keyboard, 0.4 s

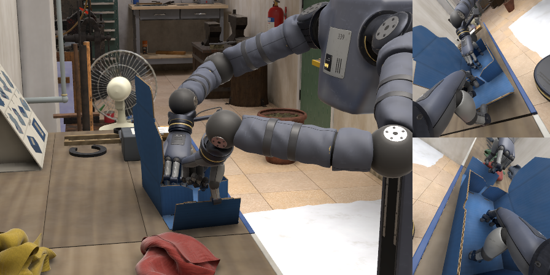R -60 536 1621, -1 100 -1, -12 -1 -99, 82, tips 15 0 124, 21 92 125, 3 102 125, -13 95 121, -28 96 107. L 2 484 1394, -5 99 11, 34 12 -93, 28, tips 16 -17 106, 16 -78 107, 6 -44 74, -10 -40 66, -21 -39 59. Base. Camera 1372, 0 24 97, 100 0 0

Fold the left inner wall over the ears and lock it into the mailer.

R> x38 thumb 0 -9 2 index 0 4 0 middle 0 -5 -1 L> z3 thumb 0 1 1
